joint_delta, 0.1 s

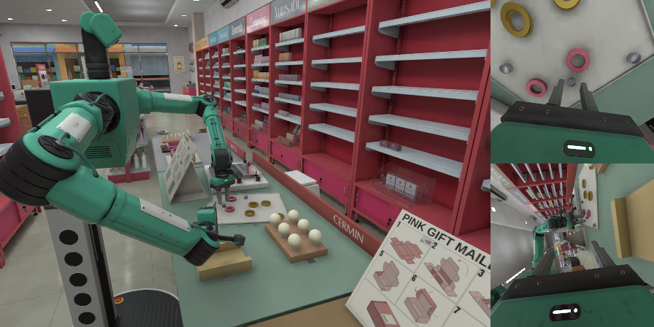R joints 56 86 -100 105 3 56 -46, 413 -351 183, 22 96 -16, 0 -16 -99, 74. L joints 83 24 -120 104 73 -60 30, 486 79 38, 1 0 -100, -84 -54 -1, 32. Torso joints 752. Base. Camera 370 -1176 618, 16 94 -30, 98 -18 -2

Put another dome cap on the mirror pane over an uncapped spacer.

R498497499497502501496500 L497498498496496504500500 T502 B500500500
